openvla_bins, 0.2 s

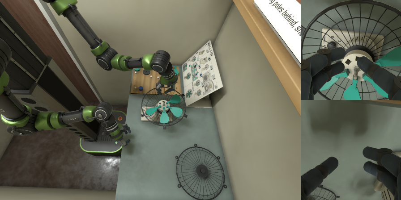R -129 208 771, 34 43 84, -18 -85 50, 34, tips 0 -26 146, 12 25 146, -12 25 147. L 76 -51 794, -17 50 85, 98 9 15, 16, tips 0 17 145, 12 -16 147, -12 -16 147. Base. Camera 877, 0 -51 -86

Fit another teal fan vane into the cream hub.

128 127 128 128 128 128 69 128 128 128 128 128 128 128 128 128 130 125 132 126 124 110 40 128 130 128 128 125 128 128 126 128 128 128 128
